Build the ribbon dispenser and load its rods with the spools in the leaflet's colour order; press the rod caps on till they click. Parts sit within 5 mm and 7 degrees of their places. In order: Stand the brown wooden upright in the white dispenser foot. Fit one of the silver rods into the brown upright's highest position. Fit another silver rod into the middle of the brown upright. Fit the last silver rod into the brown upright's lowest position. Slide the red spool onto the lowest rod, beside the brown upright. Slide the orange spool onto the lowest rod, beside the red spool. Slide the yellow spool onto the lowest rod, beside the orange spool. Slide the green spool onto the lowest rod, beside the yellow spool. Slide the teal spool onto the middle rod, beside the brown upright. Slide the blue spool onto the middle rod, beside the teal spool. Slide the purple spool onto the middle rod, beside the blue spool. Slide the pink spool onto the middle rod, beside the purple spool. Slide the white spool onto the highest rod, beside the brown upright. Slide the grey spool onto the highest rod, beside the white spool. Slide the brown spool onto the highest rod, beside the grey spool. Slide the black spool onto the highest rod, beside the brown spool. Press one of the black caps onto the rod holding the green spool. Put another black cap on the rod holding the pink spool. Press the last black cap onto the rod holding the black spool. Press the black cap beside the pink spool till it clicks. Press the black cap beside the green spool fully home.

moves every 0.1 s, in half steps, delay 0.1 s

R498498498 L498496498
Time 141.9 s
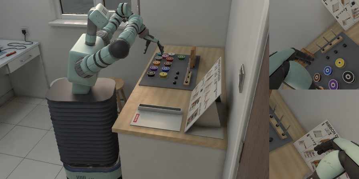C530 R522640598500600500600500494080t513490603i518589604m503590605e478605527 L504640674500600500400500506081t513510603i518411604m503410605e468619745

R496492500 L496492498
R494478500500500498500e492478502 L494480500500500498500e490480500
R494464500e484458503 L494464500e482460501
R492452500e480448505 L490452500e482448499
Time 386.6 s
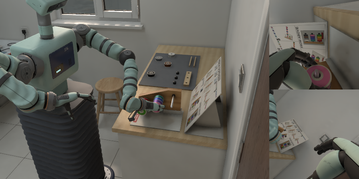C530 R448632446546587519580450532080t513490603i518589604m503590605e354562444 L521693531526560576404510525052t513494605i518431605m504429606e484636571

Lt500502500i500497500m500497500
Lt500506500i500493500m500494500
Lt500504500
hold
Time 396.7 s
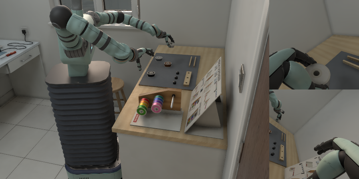C530 R509632548535587536561450562080t513490603i518589604m503590605e424562509 L564679733542590488445516418050t513488605i518424607m503426605e465624743

L486428433525516519500
L488428434525516521500
L488428434525516521500
L486428431525516521500
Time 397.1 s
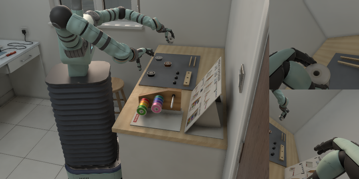C530 R509632548535587536561450562080t513490603i518589604m503590605e424562509 L562666721530595500434521428050t513488605i518424607m503426605e470616740

L486430431523516519500
L488440444519514517500
L491452456516510513500t498489498m501510499
L495472476510506506500
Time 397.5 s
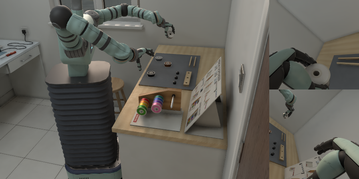C530 R509632548535587536561450562080t513490603i518589604m503590605e424562509 L559650705516597517422523441050t513488605i518424607m503426605e476609734

L496488494
hold
hold
hold
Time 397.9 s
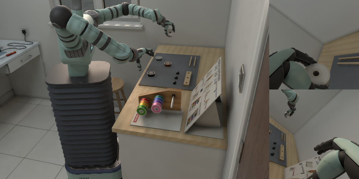C530 R509632548535587536561450562080t513490603i518589604m503590605e424562509 L558647702514597520420523444050t512488604i518424607m503426605e478608732

L498498500
hold
L498498500
L498498500
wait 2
B500498497
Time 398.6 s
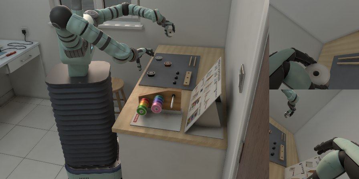C530 R509632548535587536561450562080t513490603i518589604m503590605e424562509 L558647702514597520420523444050t512488604i518424607m503426605e478608732

B501490488
Lt501489499i499500500 B503480474
B504470461
B504461450
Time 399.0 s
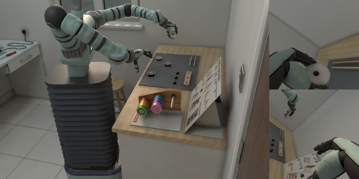C530 R506632542537587534563450559080t513490603i518589604m503590605e420562504 L562648694515597519418523447050t512488604i517424607m503426605e483608725

B505453440
B505447433
B505444429
B505443427
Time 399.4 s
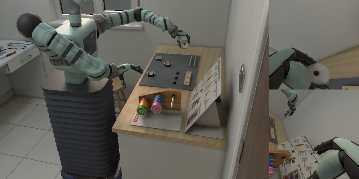C530 R490633498543587526574450545080t513490603i518589604m503590605e401562484 L574647636518597516409523466050t513488605i517423607m503426606e502608690

B505444428
B505447432
Lt499489498 B504452438
B504459447
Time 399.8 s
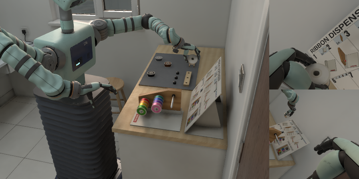C530 R462633459547586517582450528080t513490603i518589604m503590605e372562465 L574647576522597512404523486050t513488605i517423607m503426606e515608644

B504467458
B503477471
B501488485
hold
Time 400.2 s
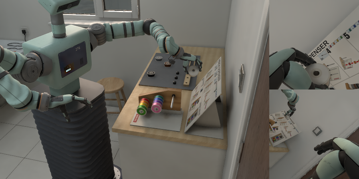C530 R444633441549586511584450518080t513490603i518589604m503590605e353562456 L569647544523597510403523497050t513487604i517423607m503426606e519608615

hold
hold
Lt498489499i501501500
hold
